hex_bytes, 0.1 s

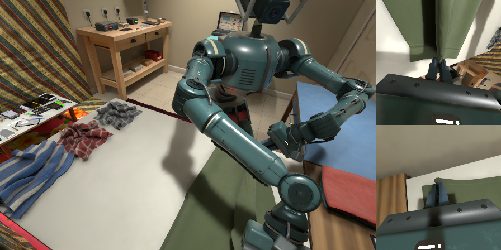R 152 425 45, -30 73 -61, -90 0 44, 5. L 291 449 450, -52 80 31, -69 -60 40, 8. Base. Camera 1275, 4 62 78, 100 -7 0

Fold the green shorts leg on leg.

7B379D8517ED7E4803F018077A781A7D57F17F3F42800800800
